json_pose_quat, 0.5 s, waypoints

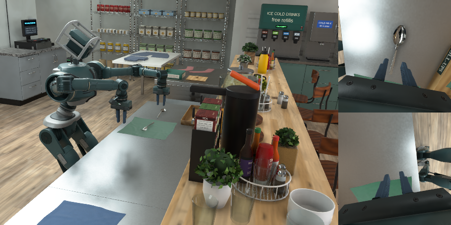R 440 -233 111, -1 0 -100, -100 1 1, 26. L 527 264 81, -1 1 -100, 100 0 -1, 33. Base. Camera 1119 -1814 749, -23 92 -32, 96 26 4
{"right": {"position": [0.440, -0.233, 0.111], "rotation": [0.000, 0.705, -0.709, -0.004], "gripper": 0.026}, "left": {"position": [0.527, 0.264, 0.081], "rotation": [0.005, -0.708, -0.706, 0.000], "gripper": 0.033}, "base": [0.000, 0.000, 0.000]}

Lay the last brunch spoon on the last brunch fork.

{"left": {"position": [0.527, 0.260, 0.014], "rotation": [0.008, -0.706, -0.709, -0.003]}}
